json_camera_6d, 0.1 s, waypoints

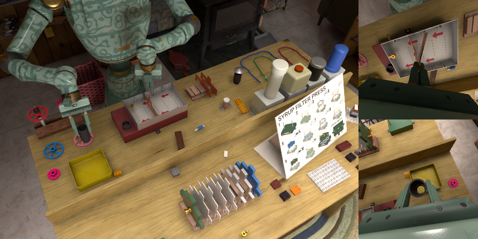R -375 42 1205, 22 93 28, -91 30 -27, 39. L -129 -138 1383, 1 66 75, 100 1 -2, 2. Base. Camera 1185, 1 -62 -78
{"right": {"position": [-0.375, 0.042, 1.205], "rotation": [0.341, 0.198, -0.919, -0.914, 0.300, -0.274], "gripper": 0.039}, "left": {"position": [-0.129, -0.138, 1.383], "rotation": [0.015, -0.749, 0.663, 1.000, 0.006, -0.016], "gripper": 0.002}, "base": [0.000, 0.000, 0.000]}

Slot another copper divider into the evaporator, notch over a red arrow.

{"right": {"position": [-0.375, 0.041, 1.205], "rotation": [0.337, 0.201, -0.920, -0.915, 0.298, -0.271], "gripper": 0.029}, "left": {"position": [-0.175, -0.105, 1.370], "rotation": [-0.453, -0.653, 0.606, 0.891, -0.352, 0.286], "gripper": 0.000}, "base": [0.000, 0.000, 0.001]}
